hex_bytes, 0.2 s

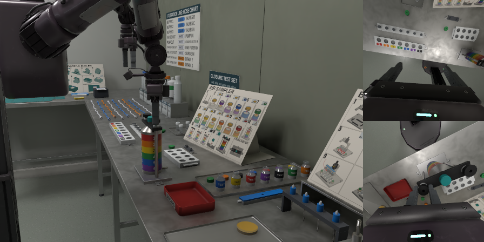R -83 238 1038, 0 100 1, -3 -1 100, 27. L -232 88 1461, 0 100 0, 43 0 -90, 110. Base. Camera 454, 0 23 97, 100 -1 0

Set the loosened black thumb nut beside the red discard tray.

8107E175580B7F780BD938067FF802800800800000800800800
